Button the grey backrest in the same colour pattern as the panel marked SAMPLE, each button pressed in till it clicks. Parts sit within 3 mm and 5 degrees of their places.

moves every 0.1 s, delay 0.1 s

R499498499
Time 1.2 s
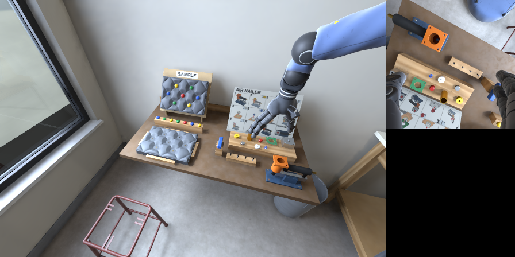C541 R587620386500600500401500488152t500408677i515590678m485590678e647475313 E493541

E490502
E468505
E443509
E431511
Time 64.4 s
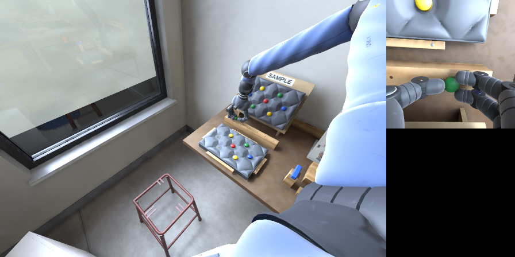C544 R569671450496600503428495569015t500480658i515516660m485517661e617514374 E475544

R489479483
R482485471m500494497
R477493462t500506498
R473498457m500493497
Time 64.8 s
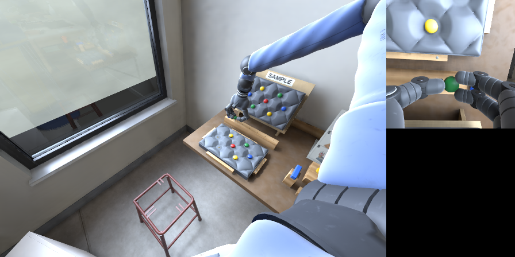C544 R562664439497600504428496569014t500480658i515516660m485517660e620509370 E475544

R471499455i500494497
R471499455t500506497
R472499456i500493496
R472500455
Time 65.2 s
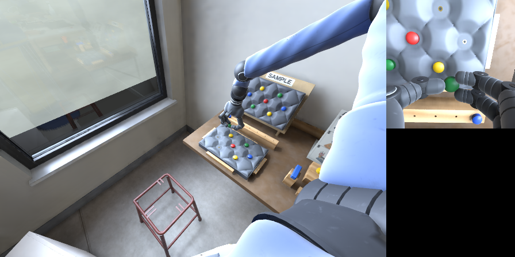C544 R551665423498600504428496569014t500480658i515516660m485517661e621508370 E475544

R472500455m500492496
R472499455
R472499455
R479501465
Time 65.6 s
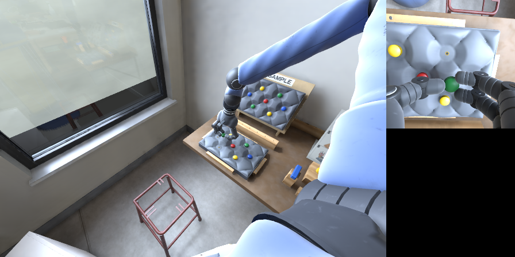C544 R539665404498600504428496569014t500480658i515516660m485517661e618506371 E475544

R491505484
R499505497
R501502500
hold
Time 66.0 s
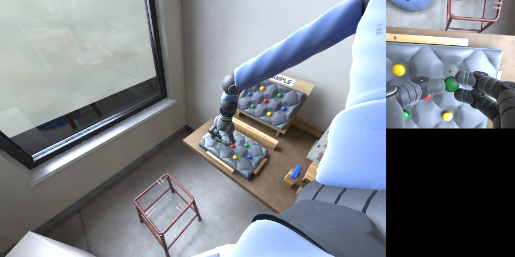C544 R536667398498600503428496569014t500480658i515516660m485517661e615507373 E475544

hold
hold
hold
R498508498
R498516497
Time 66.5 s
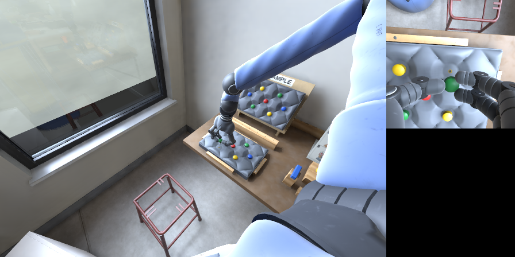C544 R536667398497600503428496569014t500480658i515516660m485517661e615507373 E475544

R498516498
R499511499
R500507498
R500506498
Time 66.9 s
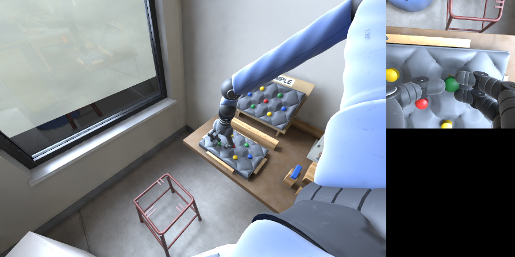C544 R535674397498600503428496569014t500480658i515516660m485517661e612510376 E475544

R499505498
R499505498
R500503498
hold
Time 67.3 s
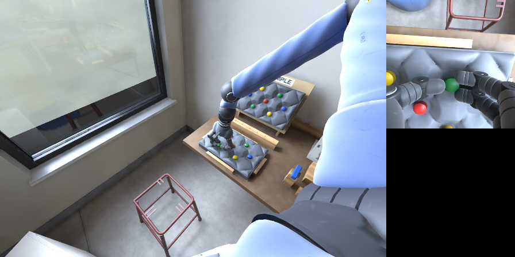C544 R535677397497600503428496569014t500480658i515516660m485517661e611512377 E475544

hold
hold
Rt500503499i500496498m500496498
Rt500500499i500499500m500499500
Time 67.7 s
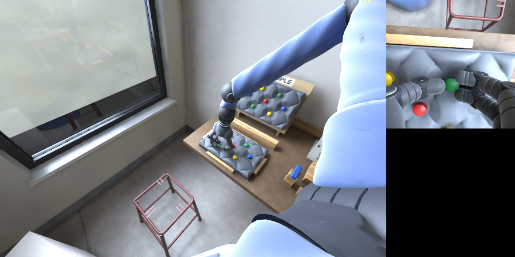C544 R535677397497600503428496569014t500480658i515516660m485517661e612513377 E475544

Rt500498500i500502500m500501500
Rt500497500i500503500m500503500
Rt500497500i500504500m500504500
Rt500498500i500504500m500504500
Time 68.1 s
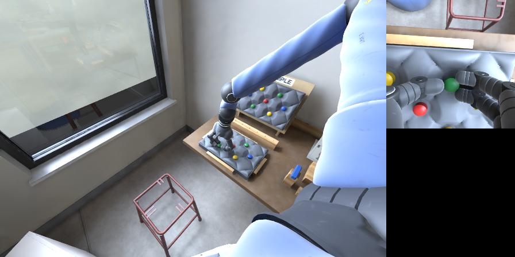C544 R535677397497600503428496569018t500478658i515518661m485518661e612513377 E475544

Rt500499500
hold
R499496500
R497491501t500501500
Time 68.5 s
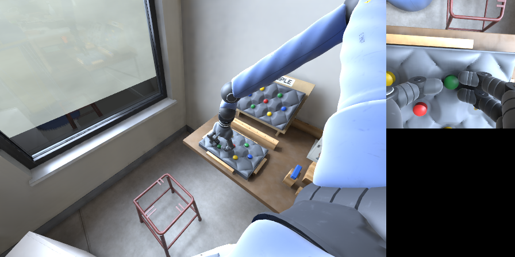C544 R535677397497600503428496569023t500476658i515521661m485522661e611513377 E475544

R494489503501500501500
R491491506503500503500m500500499
R491495507504501505500t500500501
R493499506505501505500e510505496
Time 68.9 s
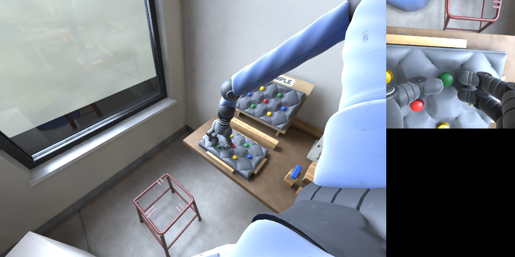C544 R533674399495600505428493569022t500477658i515521661m485522661e612511376 E475544

R495503503504500504500e503502499
R497506501e495500503
R499507499e494501504
R500506499
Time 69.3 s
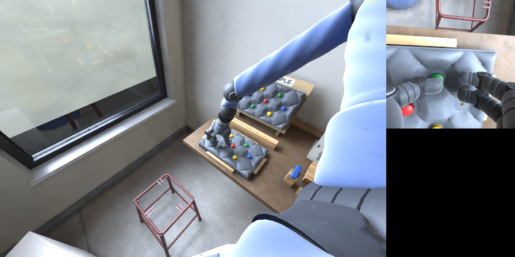C544 R531676401490599510429486569022t500477658i515521661m485522660e613511376 E475544

R500506499
hold
Rt500498503
Rt500498504
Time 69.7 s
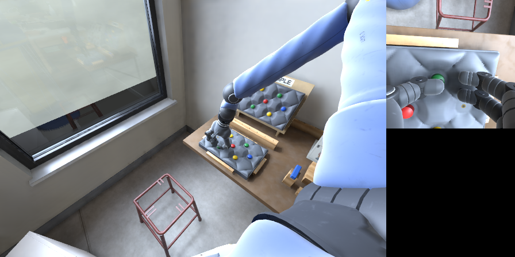C544 R531677402491599509429487569021t500479656i515521661m485522660e611511377 E475544

Rt500497505
R500497502500500499500t500492505i500505499m500504500
R502486507497500497500t500490505
R507478515496500496500t500490504
R511476525497500496500t500498500
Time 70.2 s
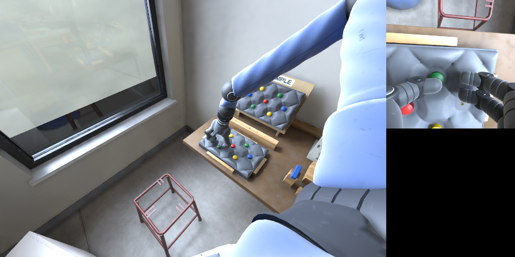C544 R532675403493600507428490569029t500473660i515525660m485524660e609509377 E475544

R516482533498500497500t500502498
R520490539t500504497
R522497543
R522498544
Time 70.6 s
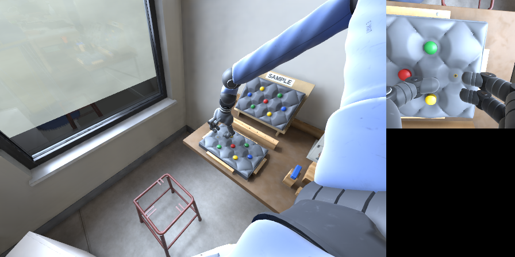C544 R539668417497600503428495569032t500471659i515526660m485526660e610504376 E475544

R521498543
R521497543
R521497543
R522497543
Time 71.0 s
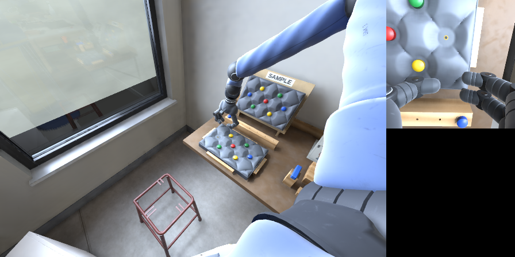C544 R548668436497600503428496569031t500472658i515526660m485526660e609506376 E475544

R522497542
R521498542
R516498533
R508498515
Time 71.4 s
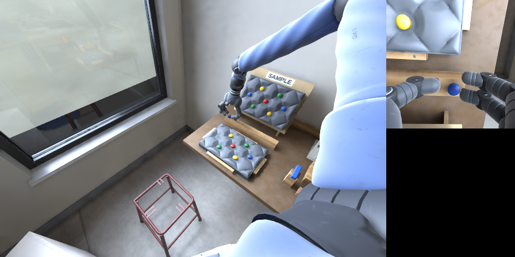C544 R557667455497600503428496569031t500472658i515526660m485526660e605509379 E475544

R502497502
hold
hold
R499499498
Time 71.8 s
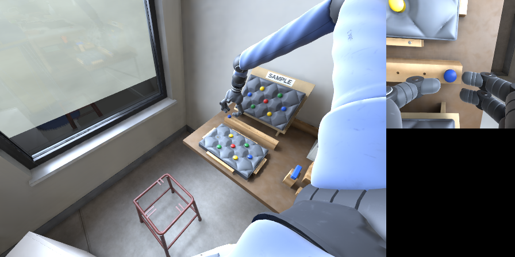C544 R560667459497600503428495569031t500472658i515526660m485526660e604510379 E475544

hold
R499499498
R499499498
hold
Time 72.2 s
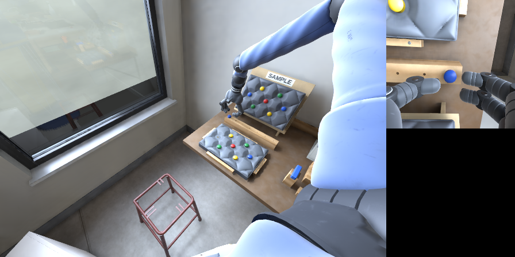C544 R560667459497600504428495569031t500472658i515526660m485526660e604510379 E475544

hold
hold
R500507499
R500515498
R500516498
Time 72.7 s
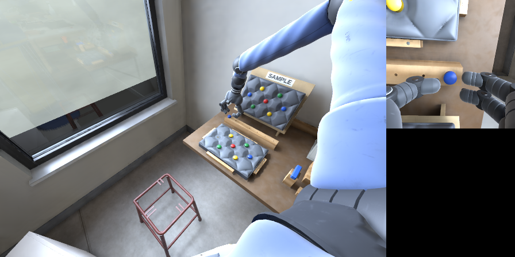C544 R560670459497600503428495569031t500472658i515526660m485526660e604511380 E475544

R499511499500500500500
R499505499
R499502499
R499501498
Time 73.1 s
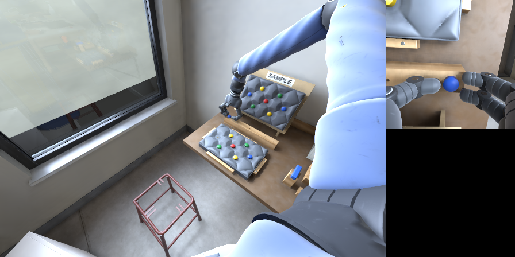C544 R559675459497600503428496569031t500472658i515526660m485526660e603514382 E475544

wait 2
R500499499t500499501
Rt500503501i500496500m500496500
Rm500495500
Rt500504500i500495500m500495500
